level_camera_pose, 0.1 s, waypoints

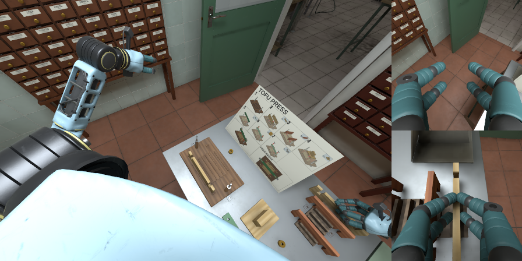R 586 680 67, -35 74 57, 85 0 52, 0, tips 19 -6 131, 19 7 130, -19 11 132, -19 -13 131. L -188 355 529, 27 61 74, 94 0 -35, 34, tips 19 25 131, 19 -25 131, -19 -25 131, -19 25 131. Base. Head 28 58. Camera 755, 0 85 53, 100 0 0
R647670267465574557585500552000t500500500i500500500m500500500r500500500 L453589382527561574594500465034t500500500i500500500m500500500r500500500 B500500500 E500500

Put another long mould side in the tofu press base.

R644659266465574557585500552000t500502499i500497499m500494498r500506498 L453589382528561574594500465034
